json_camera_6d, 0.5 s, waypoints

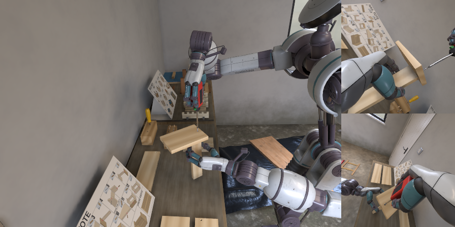R 113 -55 942, 12 86 49, -51 48 -72, 36, tips 22 29 153, 30 84 154, 6 85 154. L 122 161 1056, -46 -48 75, 89 -26 39, 48, tips 22 -23 153, 30 -92 154, 6 -92 155. Base. Camera 1704, -9 -87 -49
{"right": {"position": [0.113, -0.055, 0.942], "rotation": [0.853, 0.167, -0.494, -0.509, 0.476, -0.717], "gripper": 0.036, "thumb": [0.022, 0.029, 0.153], "index": [0.030, 0.084, 0.154], "middle": [0.006, 0.085, 0.154]}, "left": {"position": [0.122, 0.161, 1.056], "rotation": [-0.007, -0.841, -0.540, 0.886, -0.256, 0.387], "gripper": 0.048, "thumb": [0.022, -0.023, 0.153], "index": [0.030, -0.092, 0.154], "middle": [0.006, -0.092, 0.155]}, "base": [0.000, 0.000, 0.000]}

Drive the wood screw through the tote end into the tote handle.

{"right": {"position": [0.112, -0.055, 0.942], "rotation": [0.853, 0.167, -0.494, -0.509, 0.477, -0.717], "gripper": 0.021, "thumb": [0.026, 0.067, 0.140], "index": [0.030, 0.056, 0.144], "middle": [0.007, 0.071, 0.149]}, "left": {"position": [0.122, 0.164, 1.058], "rotation": [-0.005, -0.844, -0.536, 0.886, -0.252, 0.390], "gripper": 0.033, "thumb": [0.021, -0.064, 0.140], "index": [0.029, -0.064, 0.146], "middle": [0.006, -0.080, 0.152]}, "base": [0.000, 0.000, 0.000]}
